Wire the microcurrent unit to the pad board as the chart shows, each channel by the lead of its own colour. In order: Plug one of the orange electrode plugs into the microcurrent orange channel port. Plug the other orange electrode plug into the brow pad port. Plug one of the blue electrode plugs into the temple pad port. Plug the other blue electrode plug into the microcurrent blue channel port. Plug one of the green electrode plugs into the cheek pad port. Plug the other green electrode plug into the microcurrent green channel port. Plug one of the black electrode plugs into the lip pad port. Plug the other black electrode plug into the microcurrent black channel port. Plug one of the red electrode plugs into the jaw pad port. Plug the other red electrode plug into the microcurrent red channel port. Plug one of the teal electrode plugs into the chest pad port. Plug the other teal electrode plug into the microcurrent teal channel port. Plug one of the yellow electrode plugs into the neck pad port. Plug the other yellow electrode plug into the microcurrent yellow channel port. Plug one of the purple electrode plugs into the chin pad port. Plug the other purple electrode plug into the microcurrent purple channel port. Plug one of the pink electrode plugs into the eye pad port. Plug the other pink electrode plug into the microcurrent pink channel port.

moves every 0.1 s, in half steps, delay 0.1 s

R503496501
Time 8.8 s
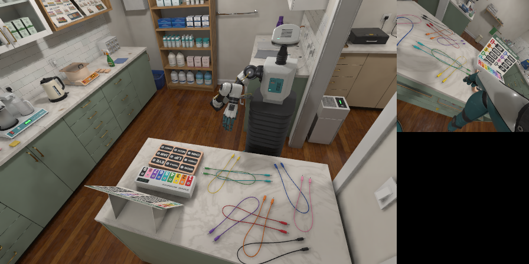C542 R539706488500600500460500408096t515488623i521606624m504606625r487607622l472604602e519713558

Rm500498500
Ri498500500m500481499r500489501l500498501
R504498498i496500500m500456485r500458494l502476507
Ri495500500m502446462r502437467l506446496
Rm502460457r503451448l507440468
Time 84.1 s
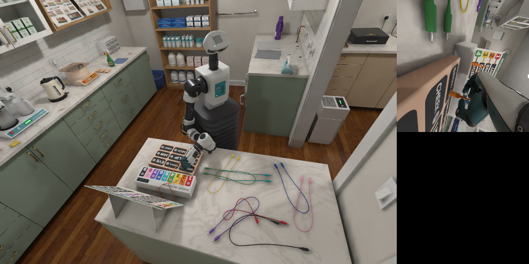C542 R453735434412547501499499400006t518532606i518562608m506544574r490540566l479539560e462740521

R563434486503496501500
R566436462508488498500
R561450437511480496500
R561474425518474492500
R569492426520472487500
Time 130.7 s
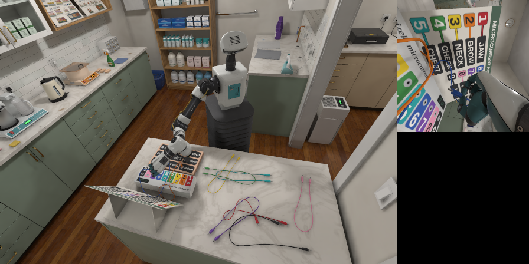C542 R413722410425564515475494403000t517539605i520554607m507545563r490543556l478542551e446714500

R475546537516506505500
R485526522511504503500
R493512513
hold
hold
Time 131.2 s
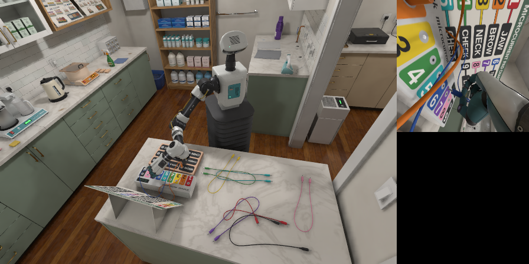C542 R410727414424562521473500404000t517539605i520554607m507545563r490543556l478542551e444714504

R503496501
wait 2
R504500498501500506500
R504502495504500511500
R506504494504500511500
R504502495503500510500
R499504498
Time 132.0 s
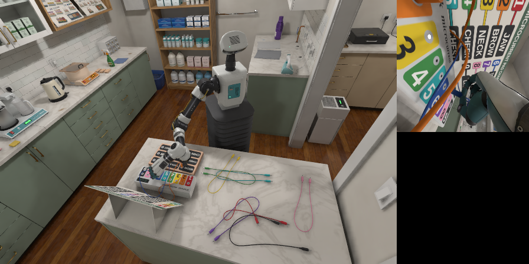C542 R411728413421557523473500404000t517539605i520554607m507545563r490543556l478542551e449718502

R496508500
R494508501
R494508501
R496506500
R498504501
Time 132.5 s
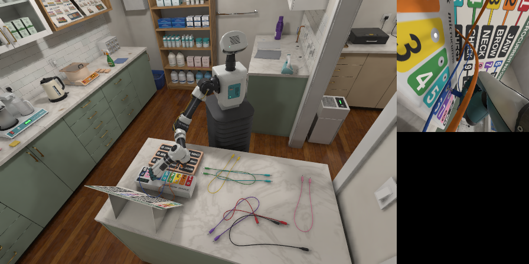C542 R409730413420556523473500404000t517539605i520554607m507545563r490543556l478542551e449718502

hold
hold
hold
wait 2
R500498500
R498500501
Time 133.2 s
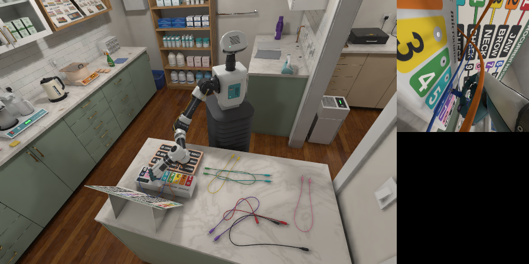C542 R409731413420556523473500404000t517539605i520554607m507545563r490543556l478542551e449718502

R498500501
hold
R501498502
hold
hold
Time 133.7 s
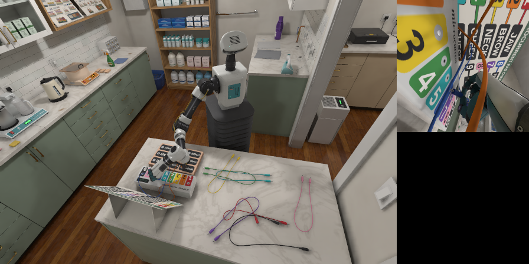C542 R408732413420556523473500404000t517539605i520554608m507545563r490543556l478542551e449718503

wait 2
R503498501
R504500500
R507498501
R513492499499500503500
R521490500501500506500
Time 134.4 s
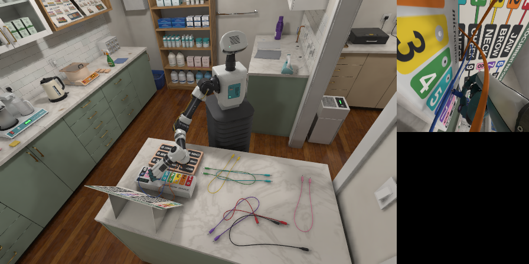C542 R409731413420555523472500404000t516539605i520554608m507545563r490543556l478542551e450719502

R525490500502500508500
R530494500504500507500
R530498500503500505500
R531502499503498505500
R531504499503498505500
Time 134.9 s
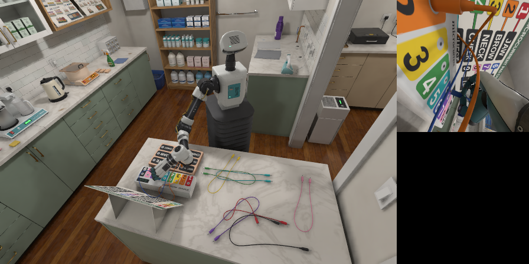C542 R413728412416550523473499404000t517539606i520554608m507545563r490543556l478542551e455721501

R530504500503500505500
R522504499
hold
R507500501
hold
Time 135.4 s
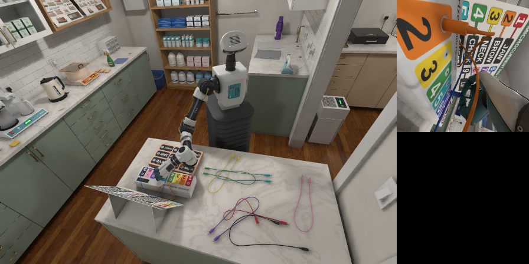C542 R417729412415547524473500404000t517538606i520554608m507545563r490543556l478542551e459723500

hold
hold
R505504502t502516491i502484489
R504512503t502516490
R505518504t503517490
R504520503
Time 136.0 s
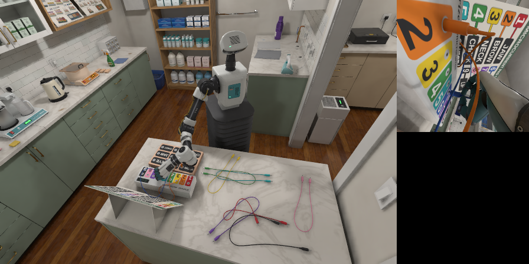C542 R417729412415547524473499404000t517539606i519554608m507545563r490543556l478542551e459724500

R504520503
R503522501
hold
hold
hold
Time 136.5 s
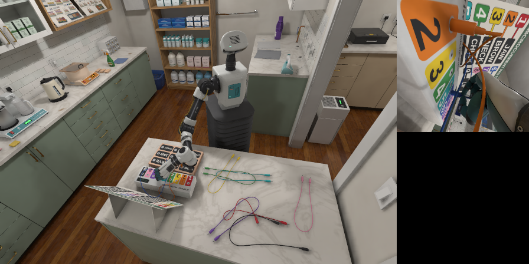C542 R417730412415547524473499404000t517539606i519554608m507545563r490543556l478542551e459724501

hold
hold
R503502501502500499500t503514491i503485490
R504506500t502506496i501493495m500499505r500500503l500500502
R504504500502500499500t501497499i500503498m500501507r500498505l501497505
R505502502t501493500i499507499m500499510r500497508l501498504
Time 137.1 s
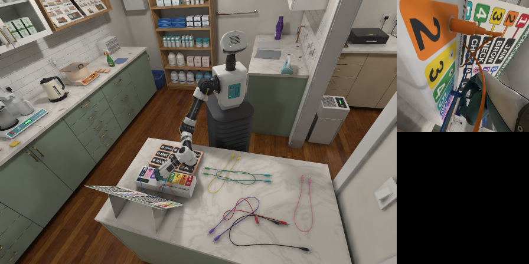C542 R417731412415547524473499404000t517538605i519555608m507544567r490542559l478541553e459724501

R505500502t501493501i499508500r500498506l500499503
Ri499507501r500499505l500500502
R503494501t500499501i500502501r500500502
Rr500500501l500500502
Ri500499500
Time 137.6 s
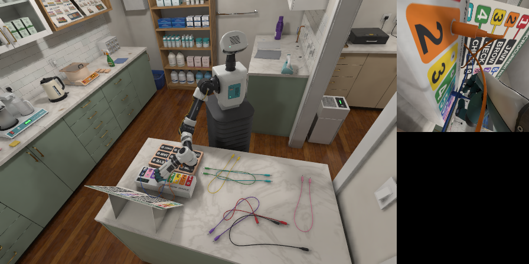C542 R417731412415547524473500404006t518532607i518563608m507543574r490540566l478540558e459724501

Ri500499500l500500502
hold
R511488499
R525472495
R542452488501498497500
R556434485503496496500
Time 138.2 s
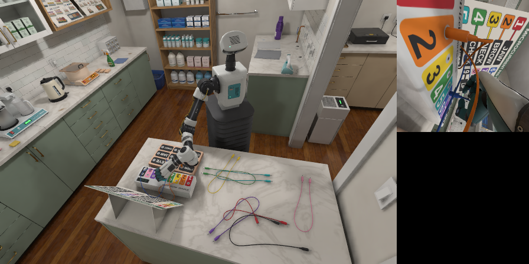C542 R421727411415548524473500404005t518532607i518562608m507543574r490540566l478540559e462725498

R554432486507488492500
R539444492513480486500
R523458496516472484500
R517466498518468483500
R519472497519466485500
